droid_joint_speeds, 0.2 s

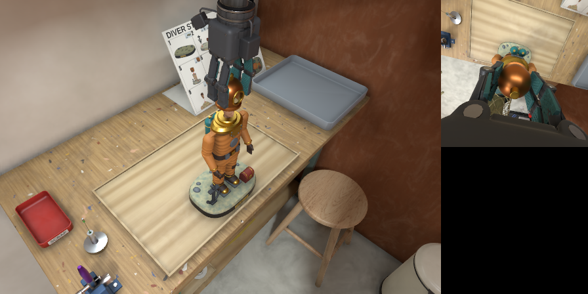R joints 146 21 42 98 140 71 46, 716 -75 355, 2 0 -100, -1 -100 0, 53. Torso joints 569. Base. Camera 373 309 725, 47 -50 -73, -71 -71 3

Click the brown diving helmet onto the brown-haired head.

[-0.07, 0.00, -0.04, 0.07, -0.06, -0.12, 0.04, 0.61, 0.000, 0.000, 0.000, 0.00]
